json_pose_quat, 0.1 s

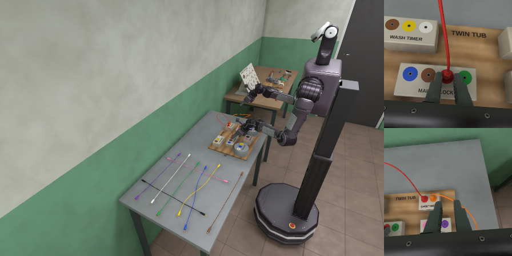R 556 -189 243, 62 1 -79, 1 -100 0, 19. L 521 44 61, 61 1 -79, 0 -100 -1, 19. Base. Camera 54 1401 1095, 45 -70 -56, -86 -52 -4
{"right": {"position": [0.556, -0.189, 0.243], "rotation": [0.003, -0.945, -0.006, -0.327], "gripper": 0.019}, "left": {"position": [0.521, 0.044, 0.061], "rotation": [0.004, -0.946, 0.000, -0.323], "gripper": 0.019}, "base": [0.000, 0.000, 0.000]}

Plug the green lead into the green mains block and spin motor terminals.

{"right": {"position": [0.557, -0.189, 0.242]}, "left": {"position": [0.517, 0.045, 0.067], "rotation": [0.004, -0.947, -0.001, -0.322], "gripper": 0.026}}
